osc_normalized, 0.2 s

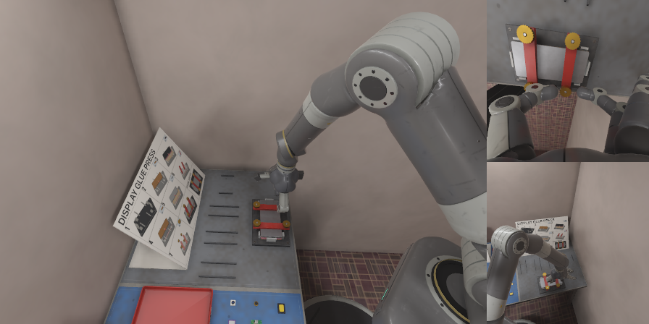R 543 -71 89, 1 0 -100, 73 -68 0, 31, tips 0 -29 157, 30 123 159, 0 26 160, -30 122 159. Base. Camera 274 421 810, 49 -53 -70, -71 -70 3

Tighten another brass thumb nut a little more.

[-0.087, -0.079, -0.037, -0.011, 0.008, 0.335, 0.58, 0.000, 0.000, 0.000, 0.000, 0.007, -0.009, 0.000, 0.000, 0.000, 0.000, 0.007, -0.007, 0.000, 0.000, 0.000]
